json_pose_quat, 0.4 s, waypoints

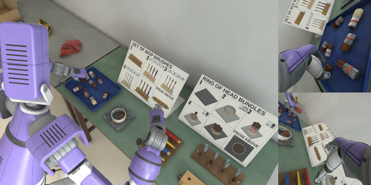R 497 -314 171, 46 10 -88, 59 71 39, 96, tips 15 -12 123, 21 106 124, 4 106 125, -13 107 122. L 464 291 35, 22 34 -91, -84 55 0, 22, tips 15 -21 124, 15 -72 125, 6 -43 74, -10 -40 66. Base. Camera 37 -623 1062, 46 43 -78, 69 -72 0
{"right": {"position": [0.497, -0.314, 0.171], "rotation": [0.203, 0.358, 0.901, 0.135], "gripper": 0.096, "thumb": [0.015, -0.012, 0.123], "index": [0.021, 0.106, 0.124], "middle": [0.004, 0.106, 0.125], "ring": [-0.013, 0.107, 0.122]}, "left": {"position": [0.464, 0.291, 0.035], "rotation": [0.183, -0.466, 0.860, 0.100], "gripper": 0.022, "thumb": [0.015, -0.021, 0.124], "index": [0.015, -0.072, 0.125], "middle": [0.006, -0.043, 0.074], "ring": [-0.010, -0.040, 0.066]}, "base": [0.000, 0.000, 0.000]}

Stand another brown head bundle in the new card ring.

{"right": {"position": [0.497, -0.314, 0.170]}, "left": {"position": [0.463, 0.290, 0.022], "rotation": [0.180, -0.469, 0.859, 0.098], "middle": [0.007, -0.044, 0.073]}, "base": [-0.001, 0.000, 0.000]}
